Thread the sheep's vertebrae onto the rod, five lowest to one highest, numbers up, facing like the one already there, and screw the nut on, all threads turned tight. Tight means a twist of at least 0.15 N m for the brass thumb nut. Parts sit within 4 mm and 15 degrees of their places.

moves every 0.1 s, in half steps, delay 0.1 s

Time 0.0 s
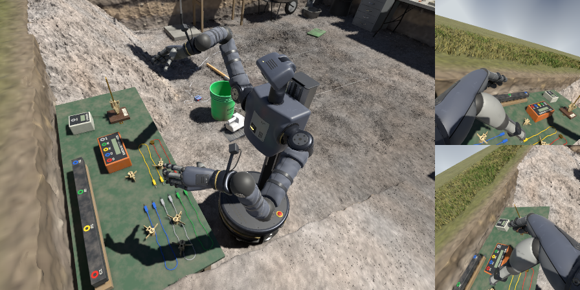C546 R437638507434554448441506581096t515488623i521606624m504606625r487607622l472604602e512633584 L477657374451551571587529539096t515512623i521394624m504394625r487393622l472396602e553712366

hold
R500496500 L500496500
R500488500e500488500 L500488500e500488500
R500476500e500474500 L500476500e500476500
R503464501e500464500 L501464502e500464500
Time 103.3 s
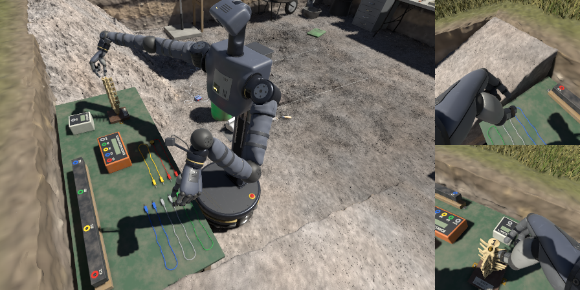C546 R329692577524590463417499444008t515531624i515563626m506544574r490540566l478539559e411648588 L470677355450586491478497598008t515470624i516437625m506456574r490460566l479461560e540696399

R519470479503506501500
R525472479503506501500
R525474474503508501500
R536480460505512502500
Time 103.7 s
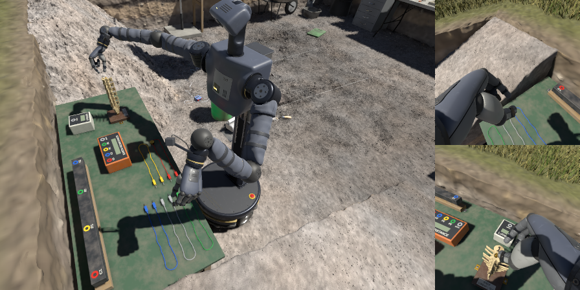C546 R332686573522591465415500447008t515531624i515563626m506544574r490540566l478539559e421646602 L470677355450586491478497598008t515470624i516437625m506456574r490460566l479461560e540696399

R547486446507514501500
R556488441507516501500
R558490437508516503500
R557494436510516502500e537484529
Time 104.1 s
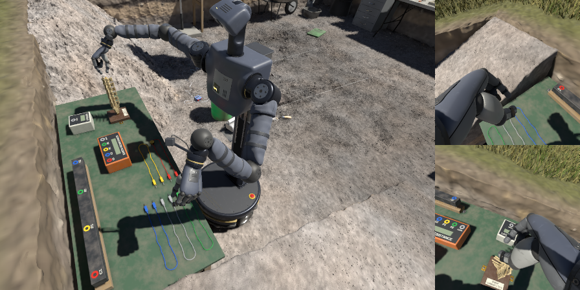C546 R341683564518593467410502456008t515531624i515563626m506544574r490540566l478539559e430641611 L470677355450586491478497598008t515470624i516437625m506456574r490460566l479461560e540696399

R548498445507514501500
R533498459504512500500
R516500479
hold
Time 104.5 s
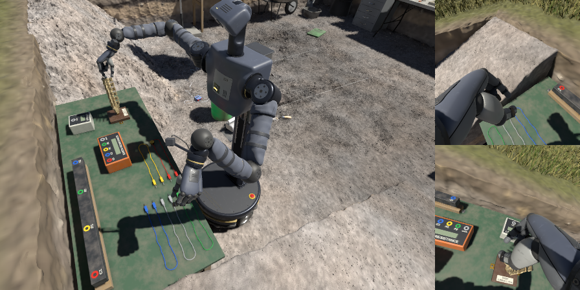C546 R351682553513595471406503466008t515531624i515563626m506544574r490540566l478539559e436638616 L470677355450586491478497598008t515470624i516437625m506456574r490460566l479461560e540696399

hold
hold
R502500499
Rt500498500i500503500m500500501
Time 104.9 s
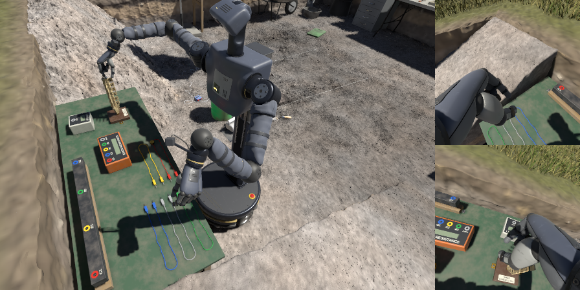C546 R351682552513595471406503467008t515531624i515563626m506544574r490540566l478539559e436638616 L470677355450586491478497598008t515470624i516437625m506456574r490460566l479461560e540696399

Rt499488502i500514502m499501513
Rt499474502i502526502m499511534
Rt500465499i505530500m499541546
Rt501470497i507527497m500555534
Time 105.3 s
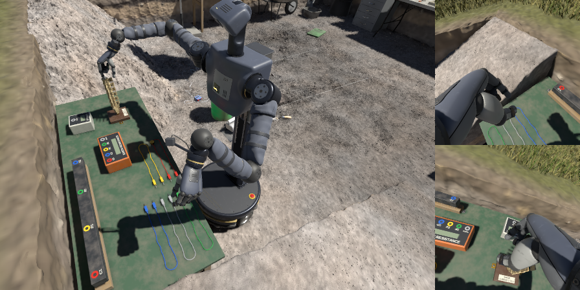C546 R351682552513595471406503466029t514518627i516578628m505545591r490540566l478539559e436638616 L470677355450586491478497598008t515470624i516437625m506456574r490460566l479461560e540696399

Ri506516496m501544514
Ri504508498m501526502
hold
hold
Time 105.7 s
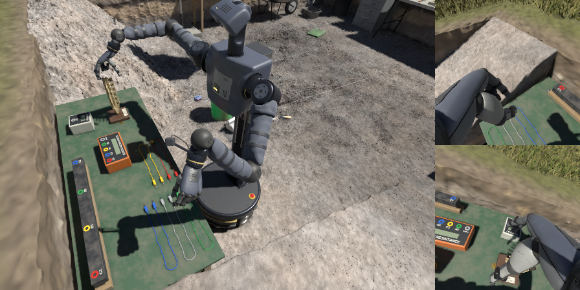C546 R351682552513595471406503466096t515489623i524606624m506604626r490540566l478539559e436638616 L470677355450586491478497598008t515470624i516437625m506456574r490460566l479461560e540696399

hold
R513514491502504499500t500511501i500494501m500494499
R528530479504508500500t500516501i500488501m500488499
R542548468506512504500t500514501i500487501m500489500
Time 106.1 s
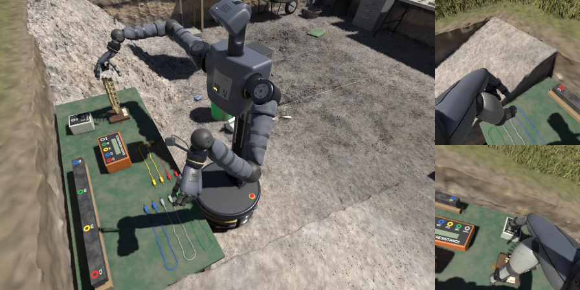C546 R352684551513595472405503468096t515491624i524604625m506604626r490540566l478539559e437638616 L470677355450586491478497598008t515470624i516437625m506456574r490460566l479461560e540696399

R553560458509514504500t499512500i500489500m501487500
R564574450510518502500t499513500i500489500m501488500
R573586444510520502500t500513500i500490500m500488500
R575590440511522504500t500505500i500489500m500488500
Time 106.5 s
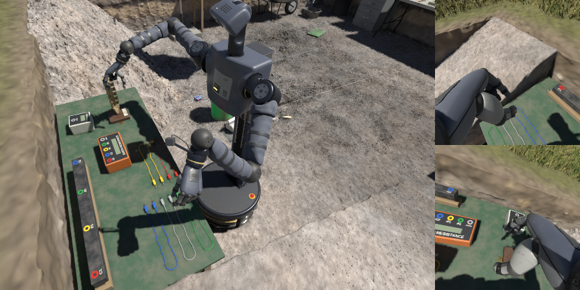C546 R365699542508597477402503480058t515512625i524585626m507586625r490540566l478539559e438636616 L470677355450586491478497598008t515470624i516437625m506456574r490460566l479461560e540696399

R573590441511522504500t500502500i500495500m500495500
R570588443511522504500t500502500i500495500m500495500
R570590443512522501500t500501500i500498500m500499500
R570592443512524501500t501506499i500496499m500496499r500500498l501500499
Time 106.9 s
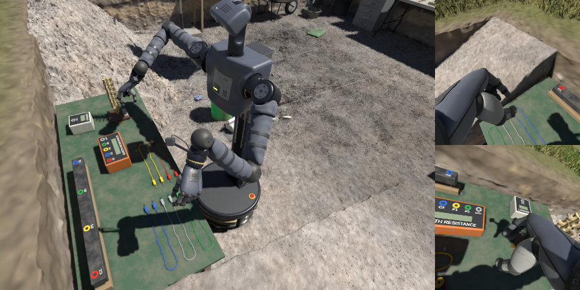C546 R381718529503599485400502496045t515517625i524577626m506577625r490540566l478539559e427645609 L470677355450586491478497598008t515470624i516437625m506456574r490460566l479461560e540696399

R570592443512524501500t500501500i500498500m500499500r501500500l501500500
R568594444512522501500i500499500r500500501l500500501e442590410
R566594445512520501500i500501500r500500501e452592403
R556586452512520501500
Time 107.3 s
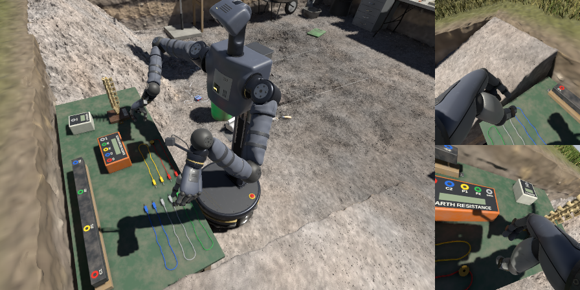C546 R396739518500600493401501512042t515519625i524574625m506575625r490540566l479539559e415664591 L470677355450586491478497598008t515470624i516437625m506456574r490460566l479461560e540696399

R550578462511518499500
R538562472508514498500
R526546480505510497500
R512526492
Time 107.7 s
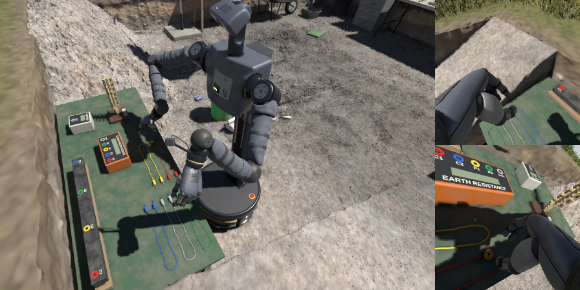C546 R405753510500600499403500523042t515518625i524575625m506575625r490540566l478539560e413676579 L470677354450586491478497598008t515470624i516437625m506456574r490460566l479461560e540696399

R504508498
R500500500
hold
R500504500
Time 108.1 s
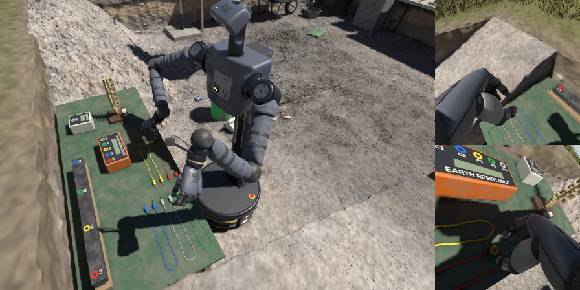C546 R406756509501600500403501525042t515518625i524575625m506575625r490540566l478539560e414679576 L470677355450586491478497598008t515470624i516437625m506456574r490460566l479461560e540696399

R499526503
R500548504
R499554503e504518487
R500550500
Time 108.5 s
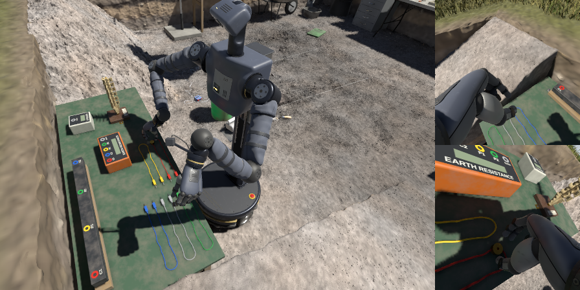C546 R406765510501600500403501525042t515518625i524575625m506575625r490540566l478539560e415682574 L470677355450586491478497598008t515470624i516437625m506456574r490460566l479461560e540696399

R500540500
R503530501
R500516500
R500508500
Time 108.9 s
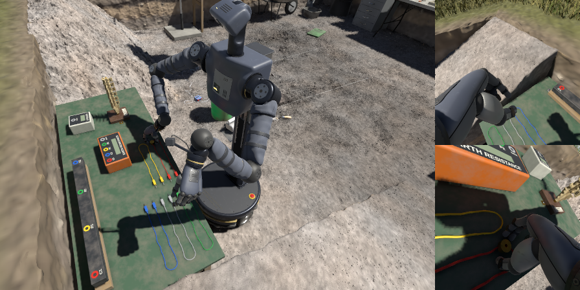C546 R406770510501600500403501525042t515518625i524575625m506575625r490540566l478539560e415684573 L470677355450586491478497598008t515470624i516437625m506456574r490460566l479461560e540696399

hold
hold
R500502500t501501500
R501496502t501506499i500499500m500498500r500500499l501500499
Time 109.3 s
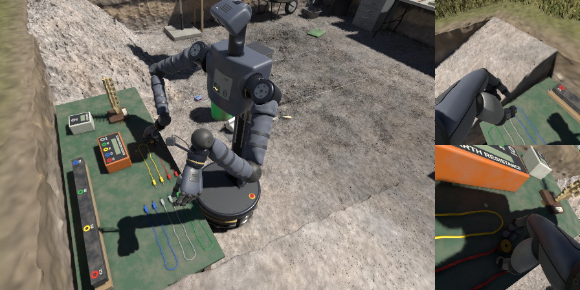C546 R406770510501600500403501525042t515518624i524575625m506575625r490540566l478539560e415684573 L470677355450586491478497598008t515470624i516437625m506456574r490460566l479461560e540696399

Rt501510499i500496500m500496500r500500497l501500498
R498498501t501512498i500494499m500495499l501500497
Rt500506499r500500497
Rt499500501i500497501m500496501r500500502l500500502
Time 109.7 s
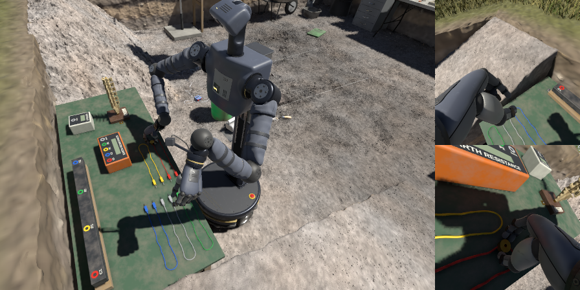C546 R406770510501600500403501525027t516529623i524570625m506571624r490540564l479539557e415684573 L470677355450586491478497598008t515470624i516437625m506456574r490460566l479461560e540696399

Rt499499501i500498501m500497501
Rt500500501i500497501m500496501
Rt500503501i500495500m500495500
Ri500494500m500495500
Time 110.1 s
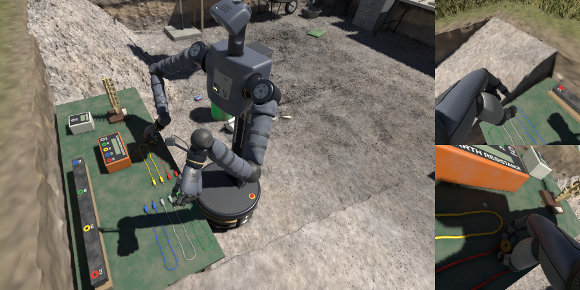C546 R406770510501600500403501525023t515528624i524567626m506566626r490540566l479539560e415684573 L470677355450586491478497598008t515470624i516437625m506456574r490460566l479461560e540696399

Rt500500499i500498500m500499500
Rt500505498i500498499m500498499l500500499
Rt501510497i499496498m500496498r500500497l500500497
Rt501513497i499495498m500495498
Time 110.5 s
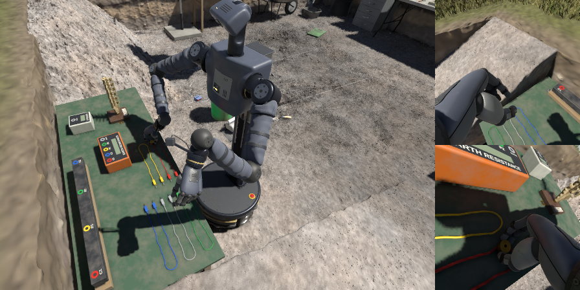C546 R406770510501600500403501525022t515528624i524565626m506565626r490540566l479539559e415684573 L470677355450586491478497598008t515470624i516437625m506456574r490460566l479461560e540696399

R500498500r500500497l501500497
R500490500t501511497r500500497l501501498
R500478500i499494499m500495498r500500497l501501498
R500460500r500500497l500500498
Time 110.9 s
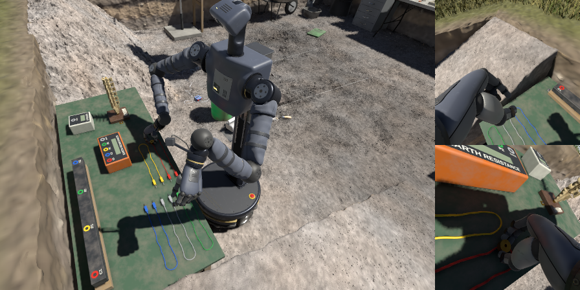C546 R406769510501600500403501525020t515530624i524565625m506565625r490540561l479540555e415684573 L470677355450586491478497598008t515470624i516437625m506456574r490460566l479461560e540696399

R502446499
R501442502r500501497l500500498e489472510
R500448500
R500468500
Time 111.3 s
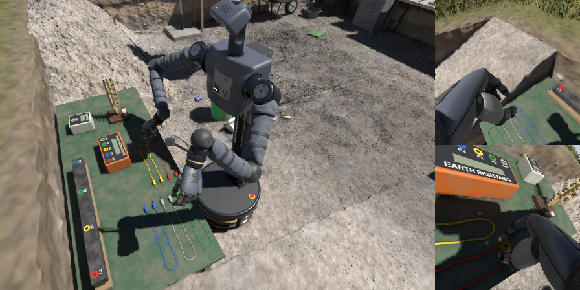C546 R406756510501600500403501525020t515530624i524565626m507565625r491541558l479540553e413678576 L470677355450586491478497598008t515470624i516437625m506456574r490460566l479461560e540696399

Rr499501499l500501499
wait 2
Rr500501499l500501499
R500496500
R496480504501494502500
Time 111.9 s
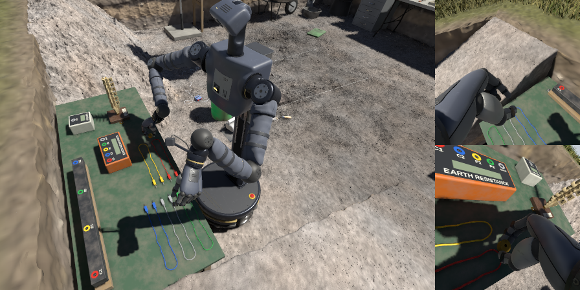C546 R406755510501600500403501525020t515530624i524565626m507565625r490542556l478542551e413677577 L470677355450586491478497598008t515470624i516437625m506456574r490460566l479461560e540696399

R487458511501486502500
R479436520500480500500
R471420528498474501500
R461406538498468501500
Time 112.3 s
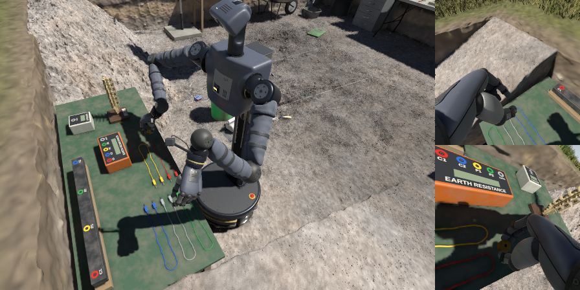C546 R403745513500600500401500514020t515530624i524565626m507565625r490542556l478542551e414668586 L470677354450586491478497598008t515470624i516437625m506456574r490460566l479461560e540696399

R453398544500464500500
R444396550500462500500
R442400554500462500500
R438406555498462501500
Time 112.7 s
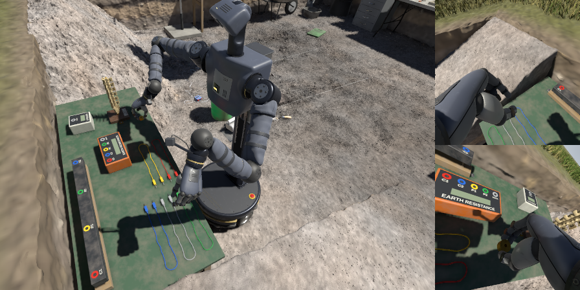C546 R392723523500600500401500488020t515530624i524565626m507565625r490542556l478542551e424648605 L470677355450586491478497598008t515470624i516437625m506456574r490460566l479461560e540696399

R434410560498462501500
R429414564500462500500
R426420566500462500500e553468534
R422428568498462501500e538486523
